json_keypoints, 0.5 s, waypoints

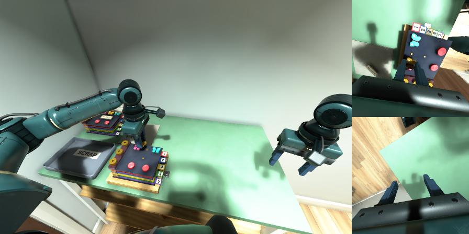R 434 -240 938, 1 0 -100, 16 99 0, 68. L 404 249 924, -2 -1 -100, -100 -9 2, 23. Base. Camera 112 25 1309, 76 22 -61, 28 -96 0
{"right": {"points": [432.9, -239.9, 1058.5, 426.5, -283.5, 938.5, 440.8, -196.8, 938.4]}, "left": {"points": [406.3, 249.5, 1043.6, 383.1, 247.0, 924.0, 425.6, 250.9, 923.3]}, "base": [0.0, 0.0, 0.000]}

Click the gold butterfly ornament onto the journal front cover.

{"left": {"points": [406.4, 232.9, 1018.3, 390.4, 231.2, 898.4, 420.8, 234.0, 898.2]}, "base": [0.1, -0.1, 0.000]}
